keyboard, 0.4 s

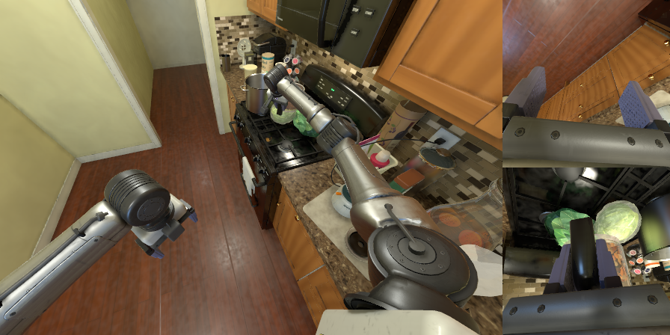R 144 432 744, 28 87 40, -82 1 57, 26. L -189 425 145, 0 100 0, 58 0 81, 94. Base. Head -54 50. Camera 1657, 0 77 64, 100 0 0

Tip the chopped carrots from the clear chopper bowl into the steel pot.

R> a1 r1 w1 x26
